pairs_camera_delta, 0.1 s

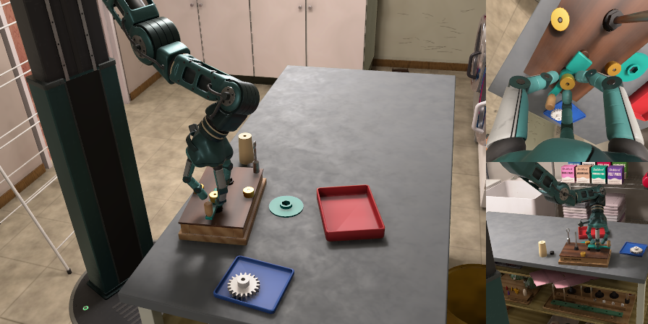R -63 70 1145, 7 85 53, 99 -1 -11, 32, tips 0 -25 152, 21 12 152, -21 12 152. Base. Camera 747, -7 -85 -52

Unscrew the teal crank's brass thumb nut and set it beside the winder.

position x=+1 y=+0 z=+0 rotation rx=+0.0 ry=-0.2 rz=-0.3 grip=-1 thumb thumb_x=+0 thumb_y=+0 thumb_z=+0 index index_x=+0 index_y=+0 index_z=+0 middle middle_x=+0 middle_y=+0 middle_z=+0 | base forward=+0 left=+0 turn_left=+0.0
